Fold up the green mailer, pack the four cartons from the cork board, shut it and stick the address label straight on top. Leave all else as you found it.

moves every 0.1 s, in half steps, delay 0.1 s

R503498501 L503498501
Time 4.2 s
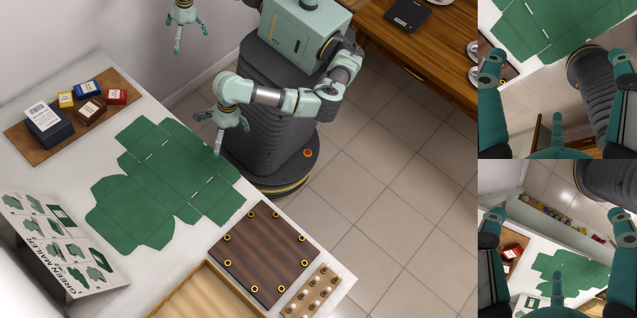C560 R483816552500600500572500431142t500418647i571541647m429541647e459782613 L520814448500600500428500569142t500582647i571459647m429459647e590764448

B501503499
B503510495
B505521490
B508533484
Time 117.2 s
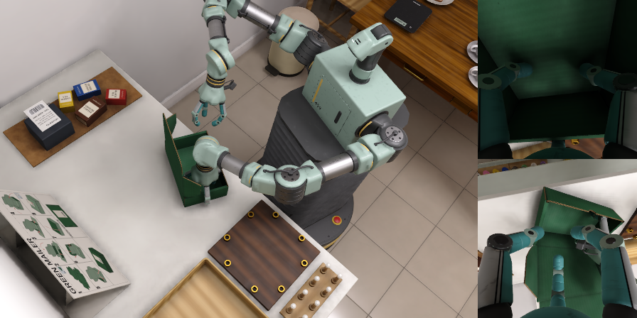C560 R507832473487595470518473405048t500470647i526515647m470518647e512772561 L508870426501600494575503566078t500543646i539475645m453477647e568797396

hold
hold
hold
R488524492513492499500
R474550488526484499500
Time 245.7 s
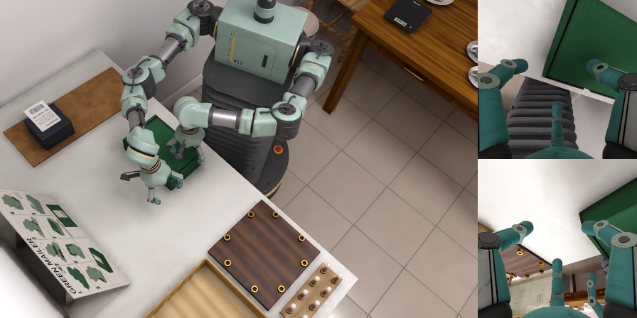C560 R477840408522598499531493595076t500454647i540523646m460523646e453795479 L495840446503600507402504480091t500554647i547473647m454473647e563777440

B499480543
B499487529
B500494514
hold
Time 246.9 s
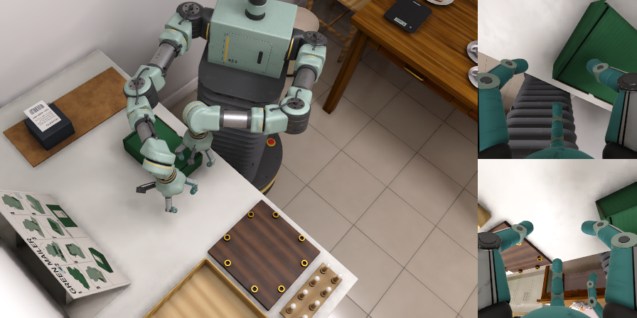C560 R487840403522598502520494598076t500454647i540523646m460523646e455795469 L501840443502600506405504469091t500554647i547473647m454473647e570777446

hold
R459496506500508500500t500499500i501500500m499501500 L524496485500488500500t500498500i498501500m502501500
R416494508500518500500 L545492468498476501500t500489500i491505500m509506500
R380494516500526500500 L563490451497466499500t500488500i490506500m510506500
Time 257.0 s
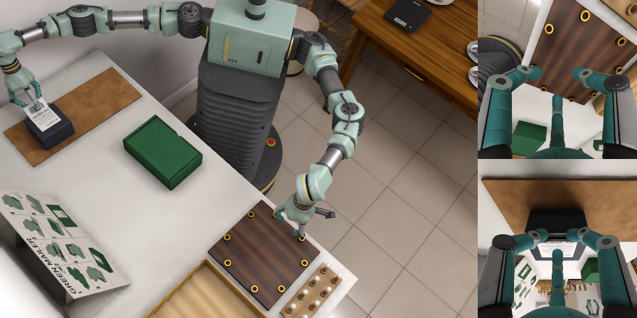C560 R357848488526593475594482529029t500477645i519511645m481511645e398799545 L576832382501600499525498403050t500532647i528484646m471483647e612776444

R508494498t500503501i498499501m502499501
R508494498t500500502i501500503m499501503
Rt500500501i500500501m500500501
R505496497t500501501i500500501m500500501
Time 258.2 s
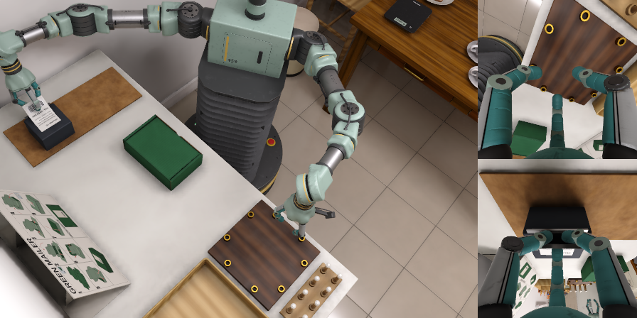C560 R358847486526593475594482529018t500483647i515508647m485508647e398799546 L576832382501600499525498403050t500532647i528484646m471483647e612776444

hold
Rt500505500i495497500m504497500
Ri496498500
Rt500506500i496498500
Rt500505500i495497500m504498500
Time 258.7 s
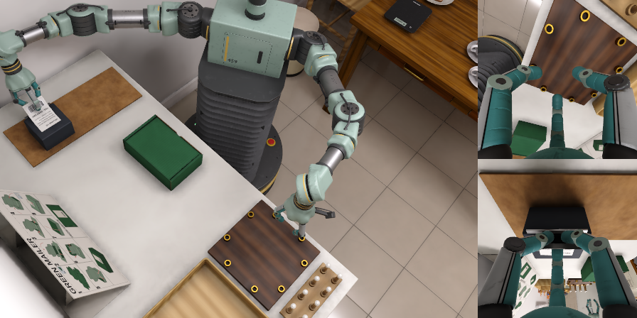C560 R358847486526593475594482529012t500486647i512507647m488507647e398799546 L576832382501600499525498403050t500532647i528484646m471483647e612776444

Rt500505500m504498500
Rt500506500i496497500m504498500
Ri495497500m501500500
Rt500504498i496498498m505497498
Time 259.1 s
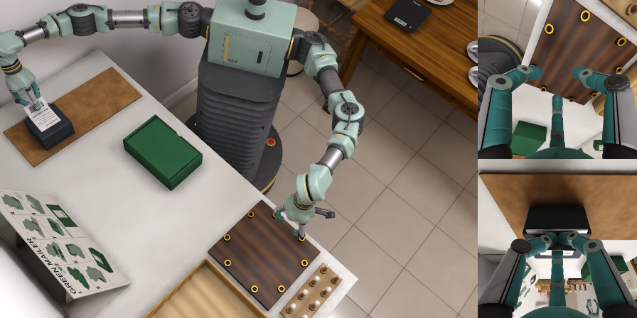C560 R358847486526593475594482529003t500491648i508504647m490506647e398799546 L576832382501600499525498403050t500532647i528484646m471483647e612776444

Rt500508495i491495494m510494494
Rt500509494i491495493m511493493
R502496504t500510494i489493492m513492492
Rt500512493i487492491m514491490
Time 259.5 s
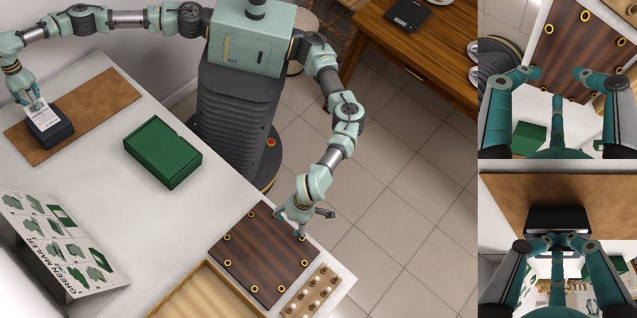C560 R358847486526593475594482529000t500493647i506504646m492505647e398799546 L577832382501600499525498403050t500532647i528484646m471483647e612776444

R501494506i486492491m515491490
Rt500514492i485491489m517490488
Rt500511493i486492490m515491490
R501494502
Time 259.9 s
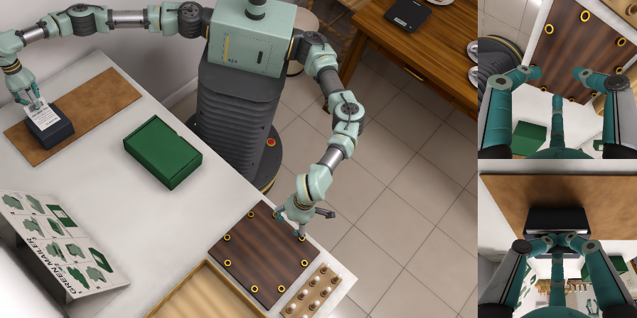C560 R358847487526593475594482529000t500494646i506503646m492505646e398799546 L577832382501600499525498403050t500532647i528484646m471483647e612776444

Ri487492491
Rt500511494
hold
R503496503
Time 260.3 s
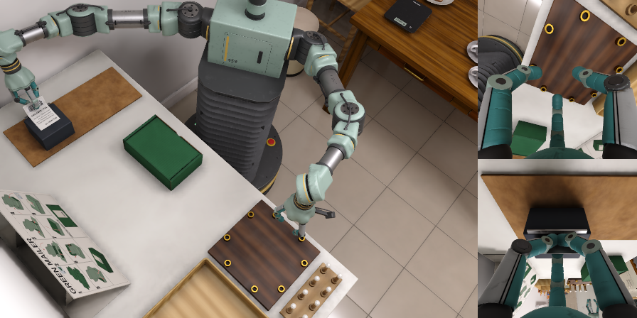C560 R358847487526593475594482529000t500494646i505503645m493504646e398799545 L576832382501600499525498403050t500532647i528484646m471483647e612776444

hold
hold
hold
R504482500
R506468499
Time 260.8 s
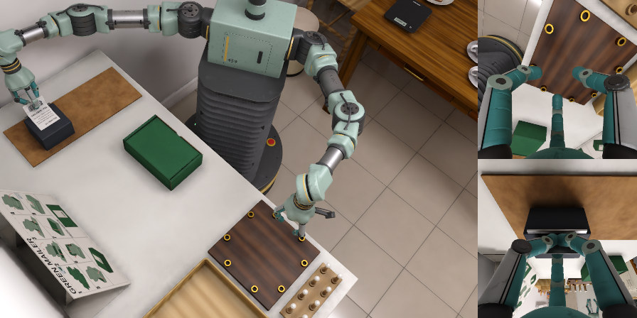C560 R358846487526593475594482529000t500493646i505503645m493504646e398799545 L576832382501600499525498403050t500532647i528484646m471483647e612776444

R508454498
R508446498
R509436496
R512426492
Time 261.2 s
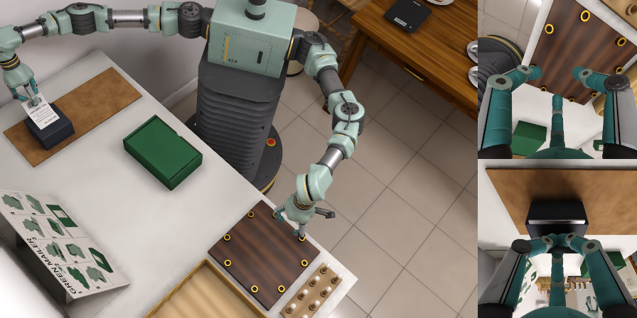C560 R358840486526593475594482529000t500494646i505503645m493504646e398797545 L577832382501600499525498403050t500532647i528484646m471483647e612776444

R520420486
R528422480497502499500
R547436468
R565452455494504496500
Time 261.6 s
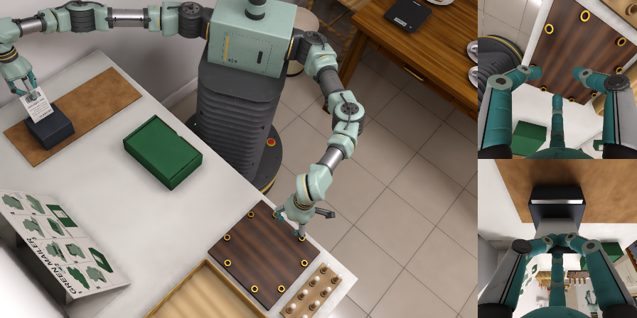C560 R361829484526593475594482529000t500494646i505503645m493504646e398793543 L577832382501600499525498403050t500532647i528484646m471483647e612776444

R586470438493506494500
R601484427490508493500e498506514
R610494419490508493500e501506511
R615496416489508494500t500512493i486492490m515491490
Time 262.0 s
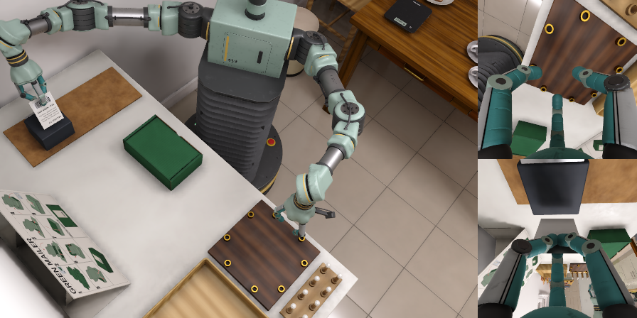C560 R373825474527592470595481526000t500494646i505503645m493504646e398793545 L576832382501600499525498403050t500532647i528484646m471483647e612776444

R617498415489508494500t500514492i484491489m517490488
R617498415488508492500t500515491i482490487m519489486
R617498415488508492500t500514492i484491489m517490488
R615498416488508492500t500511494i487493491m514492491
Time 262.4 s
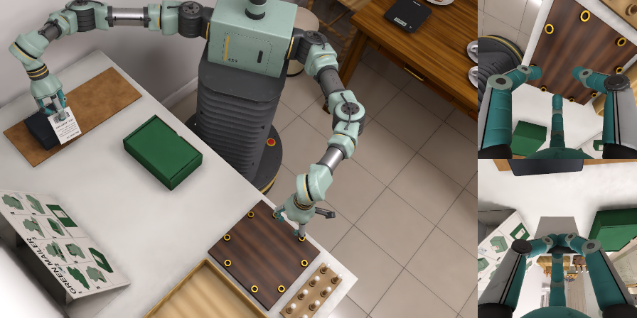C560 R391825460528589464595479523000t500494646i505503645m493504646e398794545 L577832382501600499525498403050t500532647i528484646m471483647e612776444

R615498416488508492500
R616498413488508492500
R616498413488508492500
R617498415488508492500
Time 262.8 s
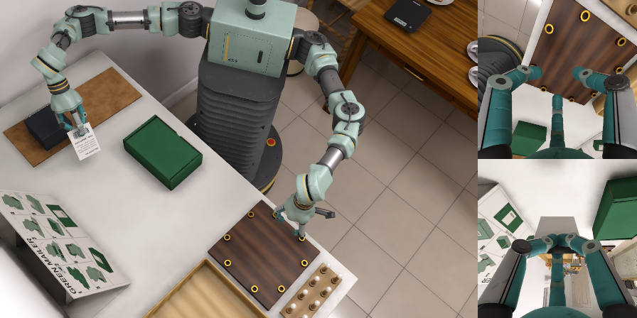C560 R409825447530585457595477520000t500494646i505503645m493504646e399795540 L576832382501600499525498403050t500532647i528484646m471483647e612776444

R617498420488508492500e513506437
R620498425488508492500e515506436
R626498435486508493500e515504442
R631500446486510493500
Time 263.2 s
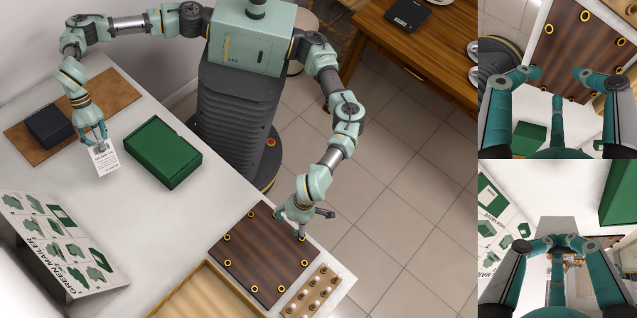C560 R427825434531581451595474517000t500494646i505503645m493504646e400797531 L576832382501600499525498403050t500532647i528484646m471483647e612776444

R637502457486510493500
R639504467485512491500
R643506472485510491500
R642506474484510490500
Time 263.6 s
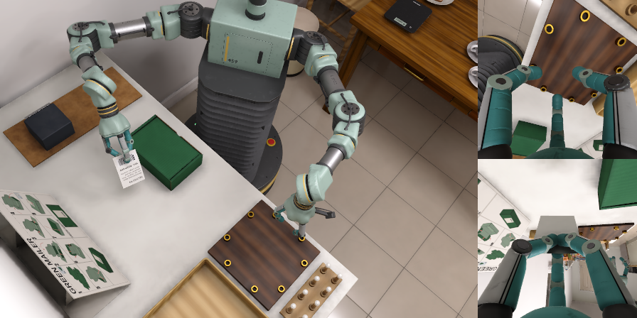C560 R447826426530577443595472514000t500494646i505503645m493504646e403798524 L577832382501600499525498403050t500532647i528484646m471483647e612776444

R644506473484510490500
R642506474484512490500
R644506473485512491500
R642506474485512491500
